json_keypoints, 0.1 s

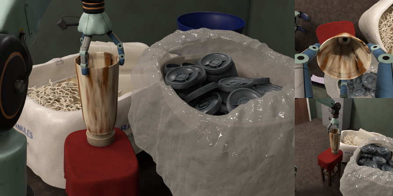R 599 239 735, -1 -2 -100, 100 7 -1, 122, tips 0 -69 147, 60 35 147, -60 35 147. Camera -340 -392 1184, 80 40 -45, 45 -89 1
{"arm": {"points": [599.3, 241.2, 854.9, 527.7, 234.2, 735.4, 669.6, 244.0, 734.4], "thumb": [0.0, -68.9, 147.3], "index": [60.1, 34.9, 147.2], "middle": [-59.7, 34.7, 147.3]}}

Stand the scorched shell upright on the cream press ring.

{"arm": {"points": [602.0, 243.3, 846.9, 537.6, 236.6, 727.5, 664.6, 245.4, 726.4], "thumb": [0.0, -60.8, 148.4], "index": [48.3, 28.4, 148.8], "middle": [-48.2, 27.8, 148.8]}}
